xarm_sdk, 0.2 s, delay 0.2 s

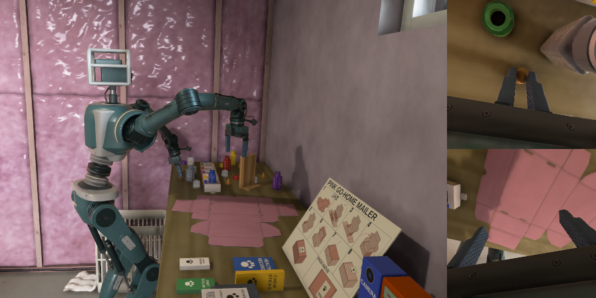R 434 -416 1081, 0 0 -100, 0 -100 0, 110. L 444 96 846, 23 -13 -96, -50 -86 0, 17. Base. Camera -543 -1647 1424, 58 79 -21, 81 -59 4
right.set_servo_cartesian([433.7, -415.5, 1081.1, -180.0, 0.0, 0.0])
right.set_gripper_position(850)
left.set_servo_cartesian([444.0, 95.7, 845.5, -179.9, -15.3, -30.3])
left.set_gripper_position(130)
base.move(0.0, 0.0, 0.0)

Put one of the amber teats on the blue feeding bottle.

left.set_servo_cartesian([444.0, 94.7, 874.5, -179.9, -15.3, -30.3])
left.set_gripper_position(106)
